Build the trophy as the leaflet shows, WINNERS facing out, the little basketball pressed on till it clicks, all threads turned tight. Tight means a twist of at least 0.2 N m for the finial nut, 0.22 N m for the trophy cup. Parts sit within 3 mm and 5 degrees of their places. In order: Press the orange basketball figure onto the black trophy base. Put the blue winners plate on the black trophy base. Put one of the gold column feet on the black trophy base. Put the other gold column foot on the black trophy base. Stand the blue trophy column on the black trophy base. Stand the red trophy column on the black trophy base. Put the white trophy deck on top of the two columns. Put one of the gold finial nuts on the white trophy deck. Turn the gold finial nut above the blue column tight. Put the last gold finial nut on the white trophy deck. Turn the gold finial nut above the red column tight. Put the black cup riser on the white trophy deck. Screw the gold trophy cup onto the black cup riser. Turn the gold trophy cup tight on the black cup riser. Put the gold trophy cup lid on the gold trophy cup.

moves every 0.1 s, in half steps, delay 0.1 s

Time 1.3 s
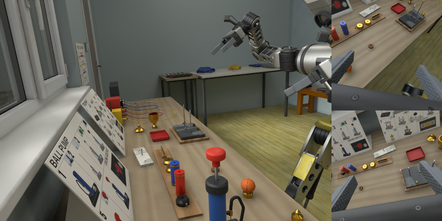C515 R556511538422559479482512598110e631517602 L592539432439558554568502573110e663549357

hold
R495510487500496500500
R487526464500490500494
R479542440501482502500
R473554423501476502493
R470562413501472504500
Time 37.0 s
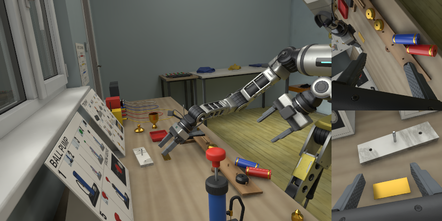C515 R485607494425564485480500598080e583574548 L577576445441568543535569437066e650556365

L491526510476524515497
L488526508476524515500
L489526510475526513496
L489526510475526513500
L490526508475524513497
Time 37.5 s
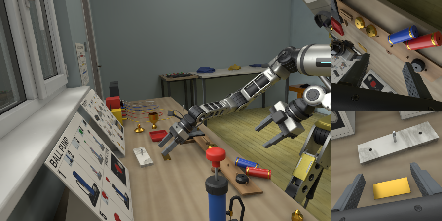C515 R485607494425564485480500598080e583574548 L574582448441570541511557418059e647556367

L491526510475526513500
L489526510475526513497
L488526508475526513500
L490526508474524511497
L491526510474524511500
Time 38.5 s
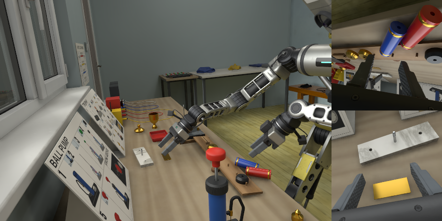C515 R485607494425564485480500598080e583574548 L568597453442573535457508410044e638554372

L493512505489512506500
L499506503496506501500
hold
L500500500
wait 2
L492514503
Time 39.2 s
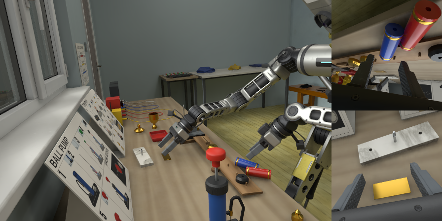C515 R485607494425564485480500598080e583574548 L567600454442574534449500414044e636553373

L486528507498498501497
L484532510
L484526510
L487520506
L489516506
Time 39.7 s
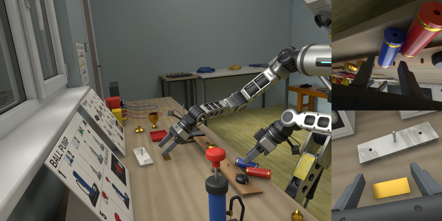C515 R485607494425564485480500598080e583574548 L564605455442574533450499413041e634556377

L489514506
L489512506
L489512506
L491512505
L495506504
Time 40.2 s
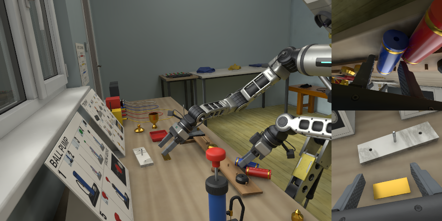C515 R485607494425564485480500598080e583574548 L560609457442574533450499413041e632558379

L498502501
hold
L500500500500500500460
hold
hold
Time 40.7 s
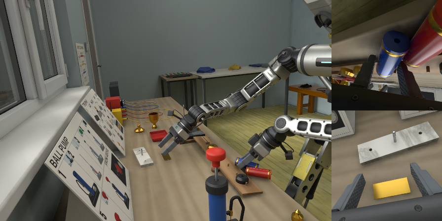C515 R485607494425564485480500598080e583574548 L560610458442574533450499413039e632559380

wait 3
L500496500
L500488500
L500482500
L501480502
L501474502
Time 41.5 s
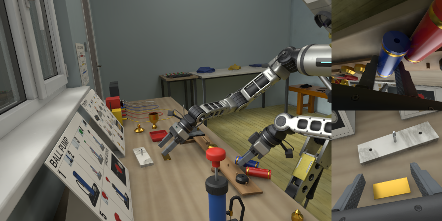C515 R485607494425564485480500598080e583574548 L560609458442574533450499413029e631557380

L501464502
L501462502
L501468502
L500480500
L500488500
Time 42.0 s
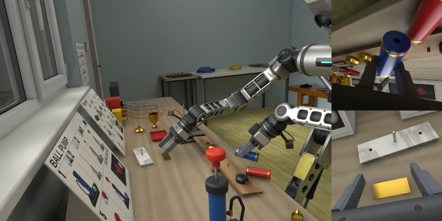C515 R485607494425564485480500598080e583574548 L560600458442574533450499413029e630553379

hold
L500498500
hold
hold
L490498497511488496500
L483496495521478493500
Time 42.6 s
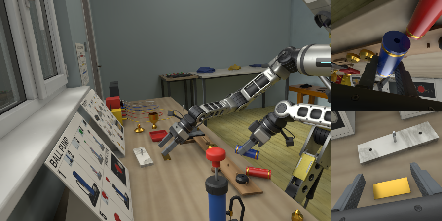C515 R485607494425564485480500598080e583574548 L560598458442574533450499413029e630552378

L481494494524474490500
L478492493524472490500
L479494495524472490500
L481496494525472491500
L478494493525472491500
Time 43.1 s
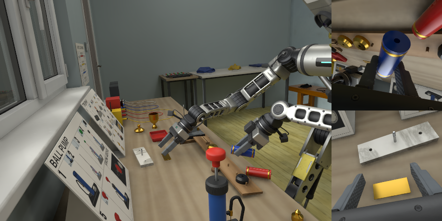C515 R485607494425564485480500598080e583574548 L555597457440573534470520407029e631556380

L478494493526472489500
L479494495526472489500
L481494494525472491500
L480494492525474491500
L478494493524474490500
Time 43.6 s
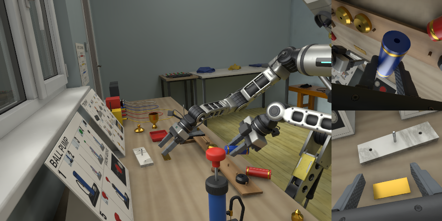C515 R485607494425564485480500598080e583574548 L549595455438570535500545411029e632561382

L478494493524474490500
L479496495526472489500
L480498492526472489500
L478498493526474491500
L478500493526476491500
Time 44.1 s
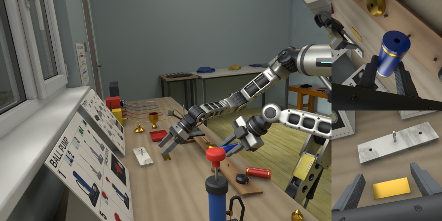C515 R485607494425564485480500598080e583574548 L544594453436568536525562425029e632564385

L478500493526476489500
L479498495526474489500
L479498495526474489500
L478498493528474490500
L478500493528474490500
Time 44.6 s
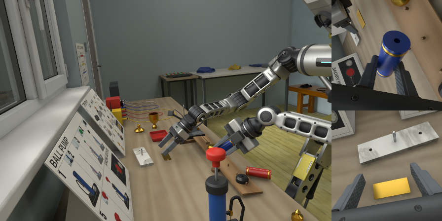C515 R485607494425564485480500598080e583574548 L538594451435566537549574453029e631568389

L480502492526474489500
L480500492526476489500
L481500494526476489500
L481504494526474489500
L481506494526474491500
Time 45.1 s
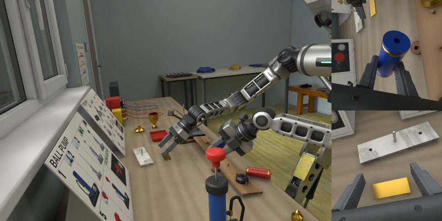C515 R485607494425564485480500598080e583574548 L532594449433564538564575486029e631570393

L481508494528476490500
L483512495528476488500
L486514496528476488500
L485514495528476490500
L485514495528476490500
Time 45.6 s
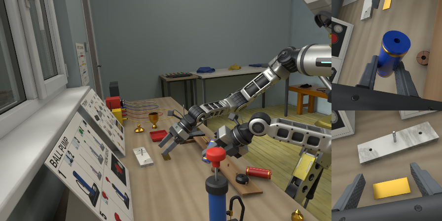C515 R485607494425564485480500598080e583574548 L527597448431562538571567521029e631574398

L485514495528478488500
L485514495528478488500
L483516495528476488500
L483516495528476488500
L486514496530478488500
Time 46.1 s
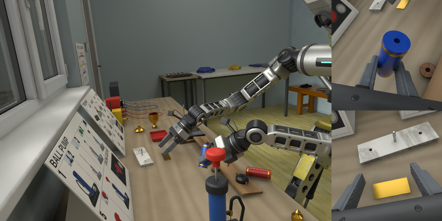C515 R485607494425564485480500598080e583574548 L523601447429559539570549552029e630576404

L485514495530478489500e498508526
L485514495528478490500
L486514496528478488500
L485514495528478488500
L483514495528478488500
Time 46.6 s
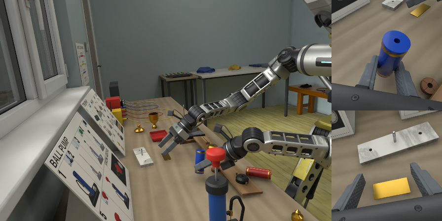C515 R485607494425564485480500598080e583574548 L519605445428557540561524576029e629577410

L485514495526480489500
L488510496525482491500
L492506496515488495500
hold
hold
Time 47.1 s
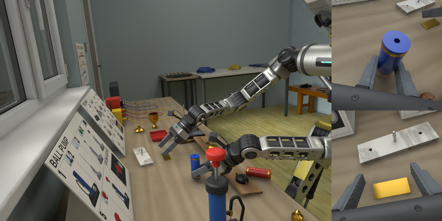C515 R485607494425564485480500598080e583574548 L516608444426555540548500588029e628577414

L500500500500500500500
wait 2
L500508500
L502516499
L502518499
L500512500500500500517
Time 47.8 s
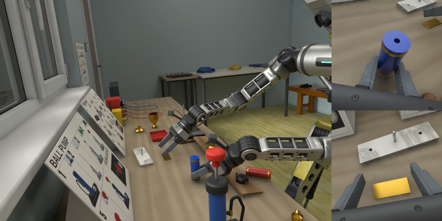C515 R485607494425564485480500598080e583574548 L516610444426555540548500588029e628577414

L500506500
hold
hold
L502498499
L516486492
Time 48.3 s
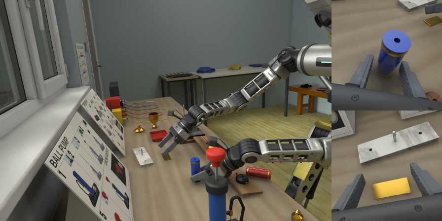C515 R485607494425564485480500598080e583574548 L516611444426555540548500588046e628577414

L534470482
L545462478498502501500
L546460480494506502500
L538470487487512505500
L528484495477518508500
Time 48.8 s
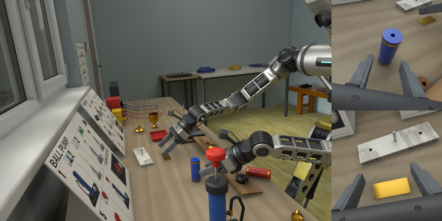C515 R485607494425564485480500598080e583574548 L523605440426555540548502588046e636582407

L522492501474522509500
L520492502472524510500
L522492501472524510500
L521494499472522510500e508498480
L519494500472522510500e507498483
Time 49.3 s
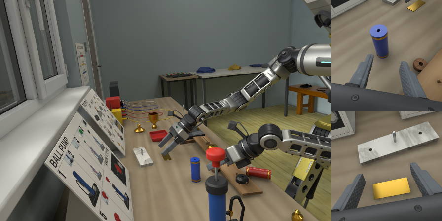C515 R485607494425564485480500598080e583574548 L531601439429558540563527573046e639582400

L520494502472522510500
L520492502472522510500
L521494499472524510500
L521492499472524510500
L521492499472522510500
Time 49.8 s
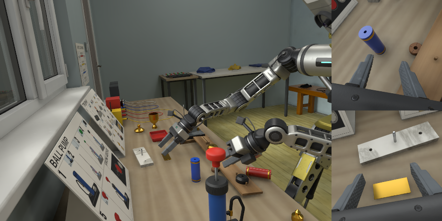C515 R485607494425564485480500598080e583574548 L536599439431562539572550548046e641580395

L520494502472522510500
L520496502472524510500
L522496501472524510500
L522496501474524509500
L521496499474524509500
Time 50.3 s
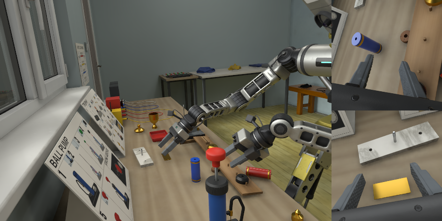C515 R485607494425564485480500598080e583574548 L541597439433565536573565519046e642577388

L522498501474526509500
L522500501473526507500
L522500501475526507500
L522500501475526509500
L522498501475526509503
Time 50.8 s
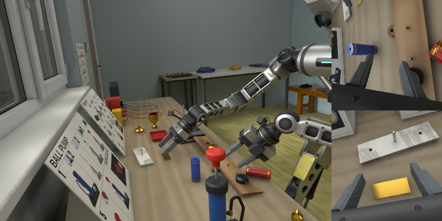C515 R485607494425564485480500598080e583574548 L547597439436568535568572485046e643573383

L522498501474526509500
L521500499473526507500
L522500501475526507500
L522500501475526509500
L523500500474526509500
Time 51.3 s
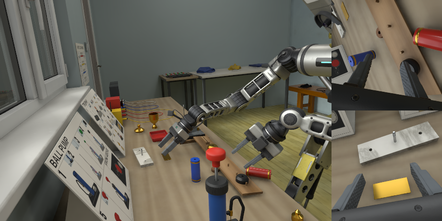C515 R485607494425564485480500598080e583574548 L554597439439572533553569450049e644569378

L522500501473526507500
L521500499475528507500
L522502501477528508500
L522504501477528508500
L522504501477528506500
